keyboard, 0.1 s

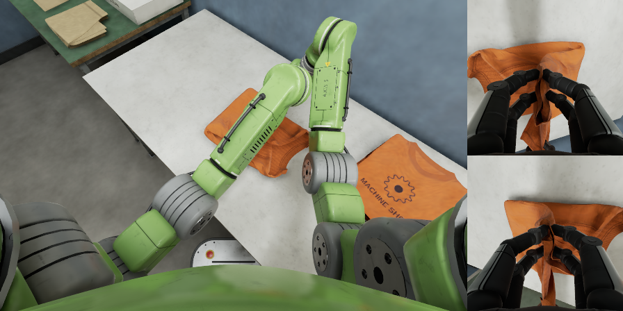R 172 558 518, -23 95 23, 72 32 -61, 0, tips 18 -1 146, 18 15 146, -18 13 146, -18 -3 147. L 49 557 373, -23 95 23, -72 -32 61, 0, tips 18 1 147, 18 -15 146, -18 -11 146, -18 7 147. Base. Head 0 63. Camera 724, 0 89 45, 100 0 0

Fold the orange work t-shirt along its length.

R> d4 f9 s4 i1 j1 L> d4 f9 s5 j1 x1
